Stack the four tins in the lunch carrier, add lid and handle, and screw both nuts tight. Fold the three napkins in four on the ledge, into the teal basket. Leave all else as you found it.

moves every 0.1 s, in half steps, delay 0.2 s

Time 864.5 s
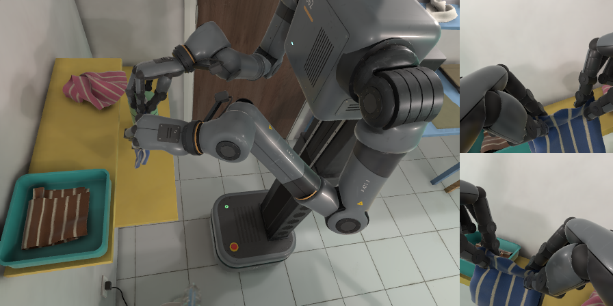C555 R464620363471581448411457483000t517534625i524550625m506551625r486542556e546643450 L467619344454581537589542517000t516465625i524449625m506449625r486458557e585640316

R501484454500500498500e443482488 L501484454500500498500
R501484454500500498500e443480488 L501484452
R501486454500500496500e443478486 L501484452500500498500
R501484454e443476482 L501484452500500498500
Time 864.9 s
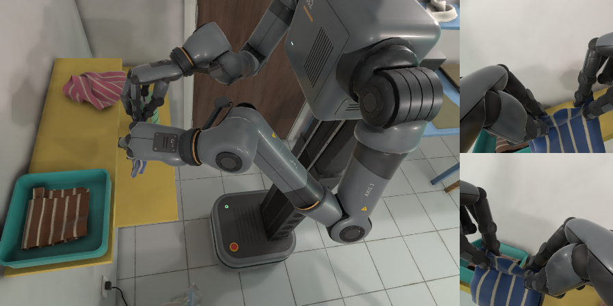C555 R464616353472581449410459484000t517534625i524550625m506551625r486542556e533639447 L468615335456581538590541517000t516465625i524449625m506449625r486457557e584638310

R499484454e445474483 L501484454500500496500
R499486454500500498500e448472481 L500484456
R498490458500500496500e449470483 L498490456500500498500
R496496459e453470485 L496496457500500498500
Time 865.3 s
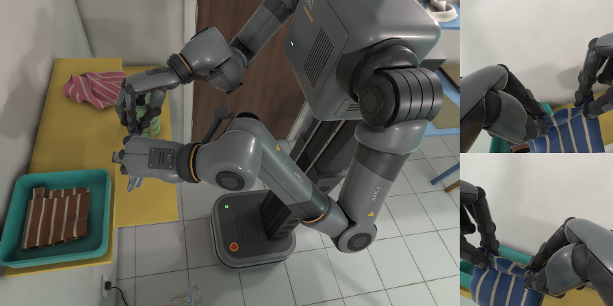C555 R464613343473582449410460484000t517534625i524550625m506551625r486542556e522634443 L468612325457582538590539517000t516465625i524449625m506449625r486458557e583636305

R494498461500498498500e457468488 L494498459500500496500
R494498461500498496500e457466486 L494496461
R494498461500500496500e459464484 L494496461500500498500
R492500463500500496500e461464484 L492500461500500496500
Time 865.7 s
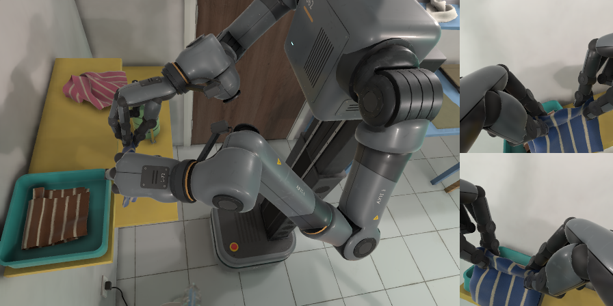C555 R463612334476583449409463483000t517534625i524550625m506551625r486542556e512627440 L467611315459583538591537517000t516465625i524449625m506449625r486458557e582634301

R485506470501500494500e463464490 L485506468501500492500
R476514480503500490500e464464494 L476514478503500488500
R469516485503500486500e466462497 L472518483503500486500
R469516487501500486500e470464497 L471518485501500486500
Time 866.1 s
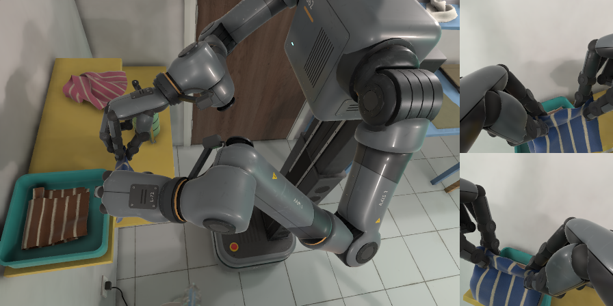C555 R460614327480584450407467483000t517534625i524550625m506551625r486542556e504619437 L464613308464584539593532517000t516465625i524449625m506449625r486458557e578631297

R481510492e482478498 L483510490
R496504498500500496500
R504498502
hold
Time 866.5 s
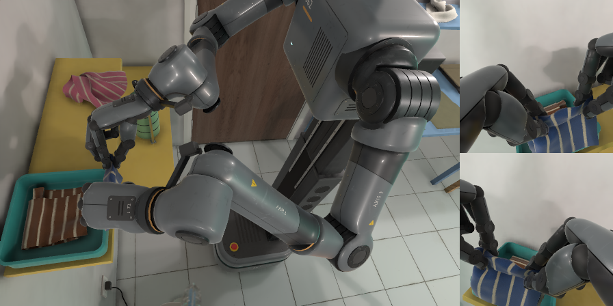C555 R456617325486586451405474482000t517534625i524550625m506551625r486542556e500614437 L460616306469586540595526518000t516465625i524449625m506449625r486458557e574630295

hold
hold
L496502500
R498502502
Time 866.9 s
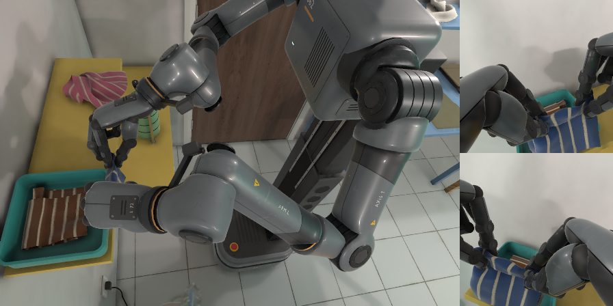C555 R457616325486586451405474482000t517534625i524550625m506551625r486542556e500614437 L461615306469586540595526518000t516465625i524449625m506449625r486458557e574630295

hold
hold
R500498500
hold
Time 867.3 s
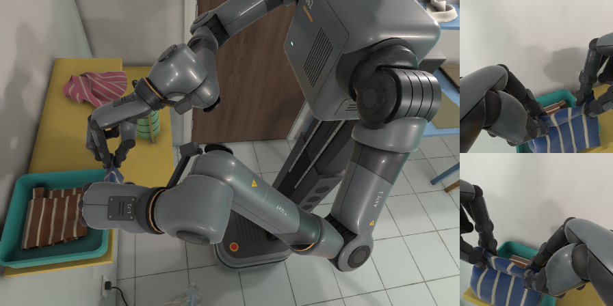C555 R457616325486586451405474482000t517534625i524550625m506551625r486542556e500615437 L460616306469586540595526518000t516465625i524449625m506449625r486458557e574630295

hold
hold
hold
hold
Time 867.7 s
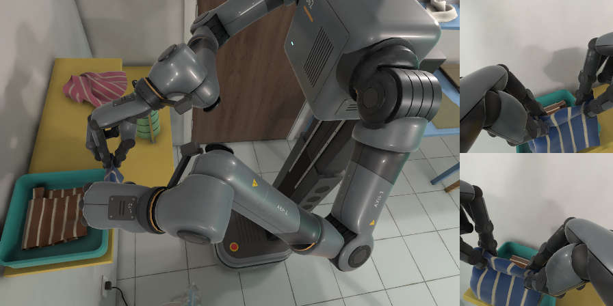C555 R456616325486586451405474482000t517534625i524550625m506551625r486542556e500614437 L460616306469586540595526518000t516465625i524449625m506449625r486458557e574630295

hold
hold
R492506499500500498500 L492506499500500496500
R484514498501500494500 L484512498503500492500
R480516498501500492500e492490499 L480516496503500492500
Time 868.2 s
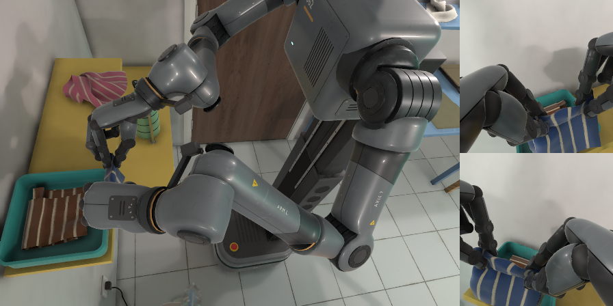C555 R456616325486586451405474482000t517534625i524550625m506551625r486542556e500614437 L460616306469586540595526518000t516465625i524449625m506449625r486458557e573629295

R480516496501500492500e486482501 L480516496501500492500
R480516498503500492500e486480501 L480516496501500492500
R480514498503500492500e488482499 L482514496501500492500
R480514498501500492500e490486497 L482514496501500492500
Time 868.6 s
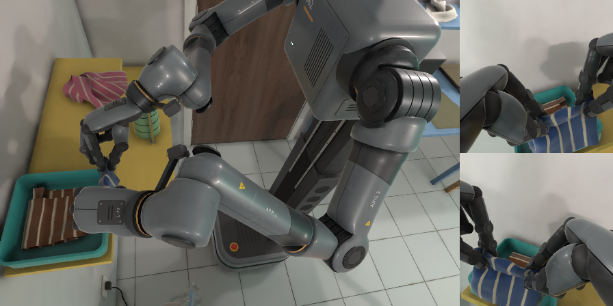C555 R452620324491587452404480482000t517534625i524550625m506551625r486542556e498611436 L456619306474587541596520518000t516465625i524449625m506449625r486458557e569628294

R480514496501500492500 L480514496501500492500
R480512496501500492500 L478512496503500492500
R478510496501500490500 L478510496503500490500
R476510498501500490500e491484491 L476510496501500490500
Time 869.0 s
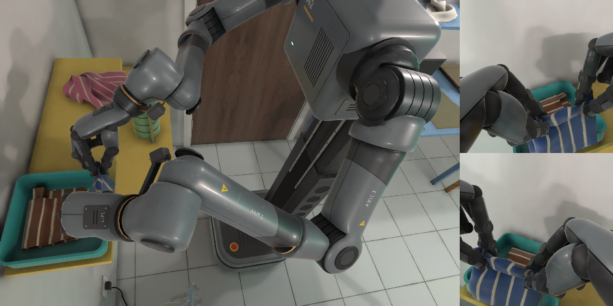C555 R448623324496588453403486482000t517534625i524550625m506551625r486542556e496609435 L452622305480588542597514518000t516465625i524449625m506449625r486458557e564626293

R476508498503500492500e487478493 L476508496501500492500
R474508497503502492500e487474493 L476510498501500492500
R476508498501500492500e489478493 L478510498501500490500
R480512498501500492500e493484493 L480512496501500492500
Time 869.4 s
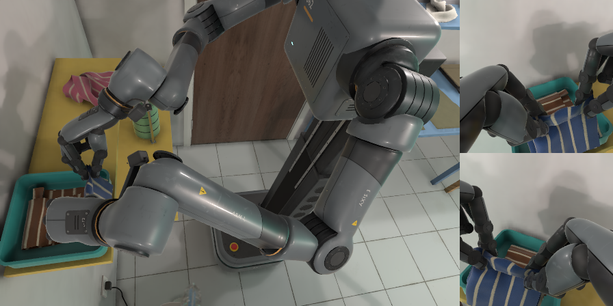C555 R443625323502589455402493481000t517534625i524550625m506551625r486542556e494605433 L447625304486589544598507518000t516465625i524449625m506449625r486458557e558624293

R484516498501500492500 L484514496501500494500
R488516499501500494500 L488516499501498494500
R488516499501500494500 L488516499501500494500
R488516499501500494500 L488516499501500494500
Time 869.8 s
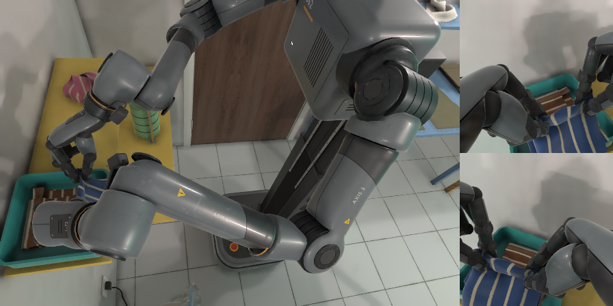C555 R440628322508589455402499481000t517534625i524550625m506551625r486542556e493603431 L443628303491589544598501518000t516465624i524449625m506449625r486458557e554622293

R486516499501500494500 L488516499503500494500
R486516499502500496500 L486516497
R484516498 L484516496500500496500
R484516498500502498500 L484516496
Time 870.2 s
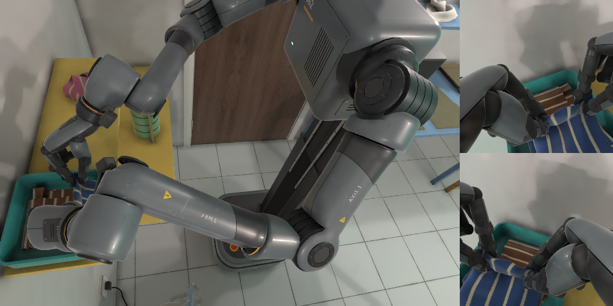C555 R437632321512589456402503481000t516534625i524550625m506551625r486542556e493602429 L441631303495589545598496518000t516465624i524449625m506449625r486458557e551621293

R484516498500502496500 L484516498500500498500
R484516498 L484516498500500498500
R484514498500500498500 L484514498500500496500
R484512498 L484512496
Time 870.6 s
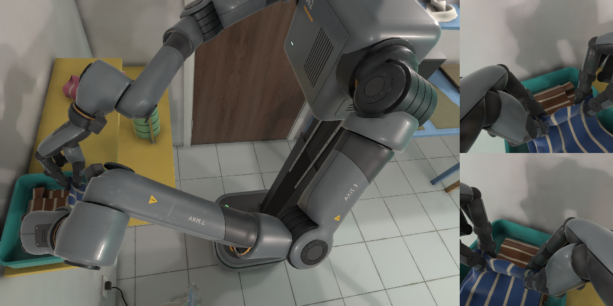C555 R434636321513589457402506482000t516534625i524550625m506551625r486542556e494601426 L437635302497589546598494518000t516465624i524449625m506449625r486458557e547620294

R484510498 L486512497
R486510499 L486510499
R486508499 L486508499
R486508499 L486508499
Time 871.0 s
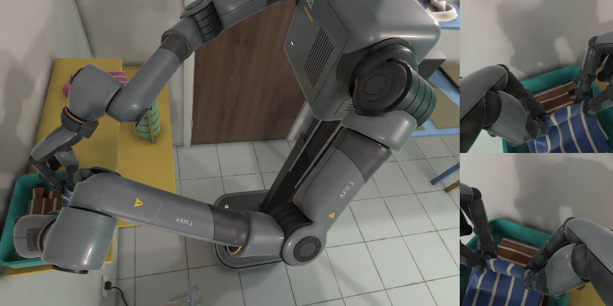C555 R430639320514589457402507482000t516534625i524550625m506551625r486542556e494600424 L434638301498589546598492518000t516465624i524449625m506449625r486458557e544619295

R486508499 L486508499
R486508499 L486508499
R486508499 L486508497
R486508499 L488508497
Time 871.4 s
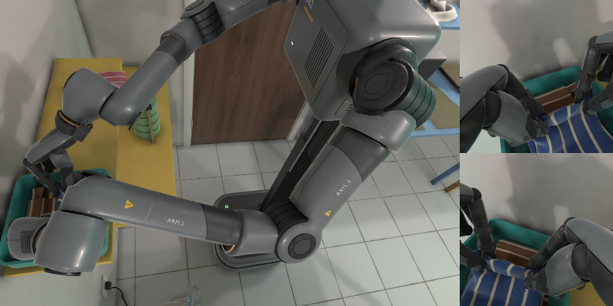C555 R427640320514589457402507482000t516534625i524550625m506551625r486542556e495599421 L431640301498589546598493518000t516465624i524449625m506449625r486458557e542618296

R488506497 L488506499
R492502499
L498500500
hold
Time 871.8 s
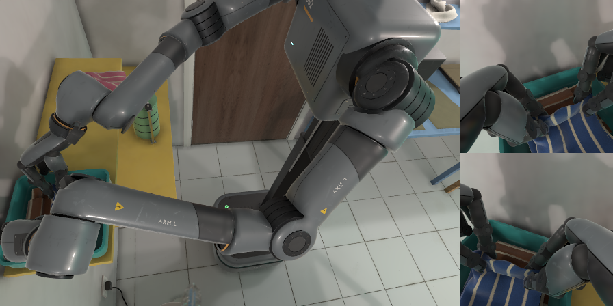C555 R424642319514589457402507482000t516534625i524550625m506551625r486542556e495597418 L428641300498589546598493518000t516465624i524449625m506449625r486458557e540617297

hold
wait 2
R502500498
hold
L502498500
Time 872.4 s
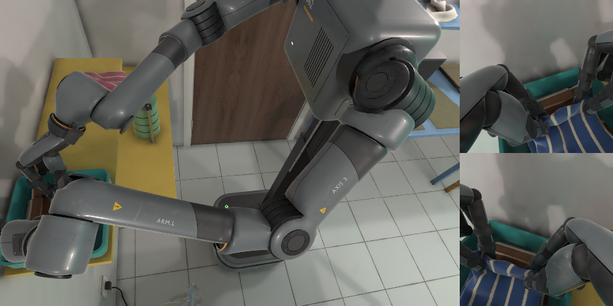C555 R424642319514589457402506482000t516534625i524550625m506551625r486542556e495597418 L428641300498589546598493518000t516465624i524449625m506449625r486458557e540617297

R502500502
hold
hold
R500500500
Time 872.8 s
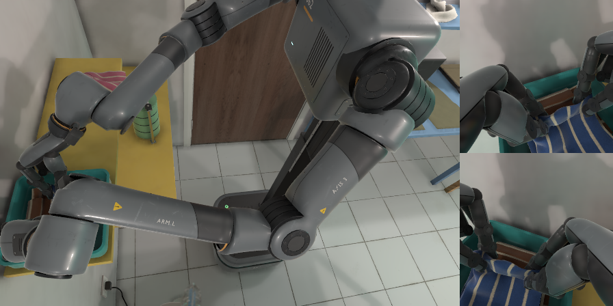C555 R424642319514589457402506482000t516534625i524550625m506551625r486542556e495598419 L428641300498589546598493518000t516465624i524449625m506449625r486458557e540617296

hold
R496502500 L496502500
R492504499 L492506499
R492506499 L490506499
R492506497 L490506499
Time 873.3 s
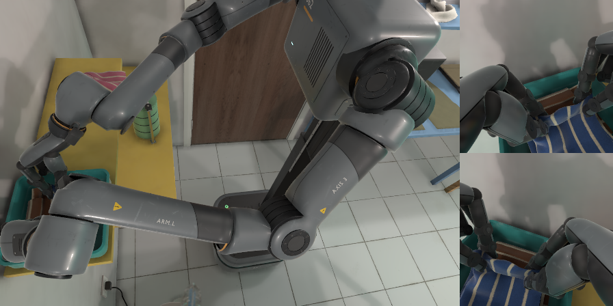C555 R424642319514589457402507482000t516534625i524550625m506551625r486542556e495597418 L428642300498589546598493518000t516465624i524449625m506449625r486458557e539617297

R492506499 L492506499
R492504499 L494506499
R492504499 L494504499
R494504499 L494504499
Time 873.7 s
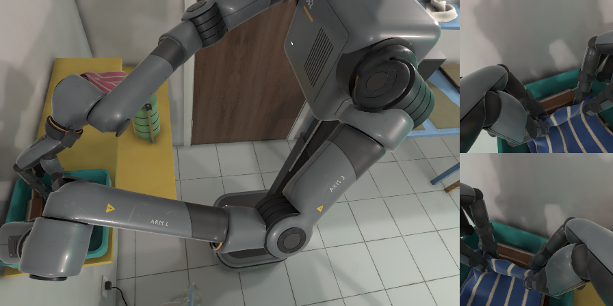C555 R422644319514589457402507482000t516534625i524550625m506551625r486542556e496596415 L426643300498589546598493518000t516465624i524449625m506449625r486458557e537616297

hold
hold
R500500500
hold
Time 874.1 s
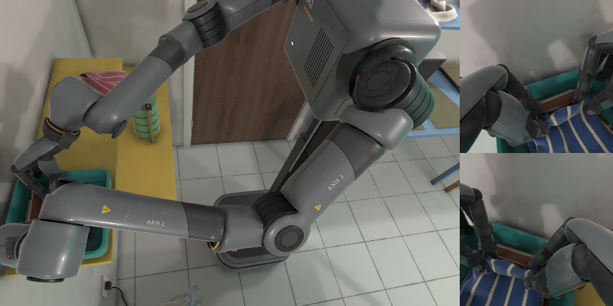C555 R421645318514589457402507482000t516534625i524550625m506551625r486542556e496595414 L425644299498589546598493518000t516465624i524449625m506449625r486458557e537615298

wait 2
R500498500t504535484i499483492m500486492 L500498500t505465485
R498496502t503524490i500494497m500495495r500499502 L498496500t503476490i499509496m500505495r500501502
R498494502500500502500t501502497i501510500m500511499r500498506 L498494500500500502500t501498497i501491500m500489499r500502506
R498492500500500504500t500486500i502517500m500520501r500499507 L498492500500500504500t501514499i502481500m500480500r500501506
